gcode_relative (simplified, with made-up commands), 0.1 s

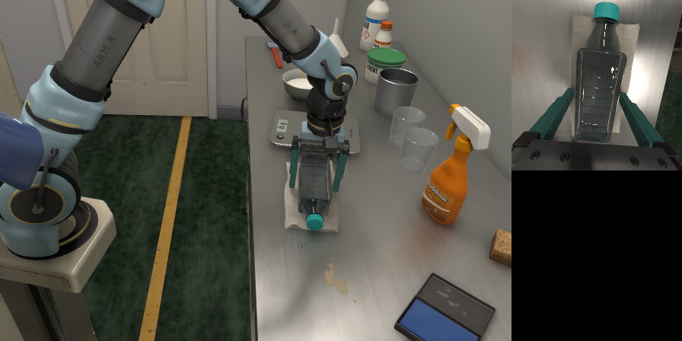R 428 -556 27, 0 0 -100, -10 100 0, 80. Camera -289 -537 589, 79 12 -61, 18 -98 5

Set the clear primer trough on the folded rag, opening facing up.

G91 G1 X0.2 Y-0.3 Z16.3
